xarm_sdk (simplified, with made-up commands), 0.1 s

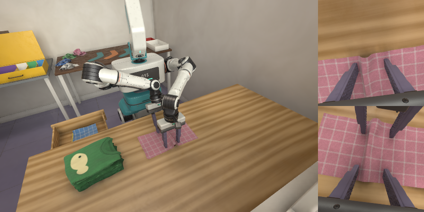R 431 -30 817, 39 -1 -92, -4 -100 0, 58. L 540 -38 814, 0 0 -100, -4 -100 0, 62. Base. Camera 1014 -312 1450, -74 34 -59, 45 89 -6
right.set_servo_cartesian([430.7, -29.8, 817.2, -179.9, -22.9, -2.4])
right.set_gripper_position(385)
left.set_servo_cartesian([539.6, -38.2, 814.0, -179.7, -0.1, -2.0])
left.set_gripper_position(413)
base.move(0.0, 0.0, 0.0)

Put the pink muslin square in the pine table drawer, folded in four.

right.set_servo_cartesian([431.7, -32.8, 816.2, -179.9, -22.9, -2.4])
right.set_gripper_position(319)
left.set_servo_cartesian([539.6, -40.1, 812.0, -180.2, -0.2, -2.0])
left.set_gripper_position(346)
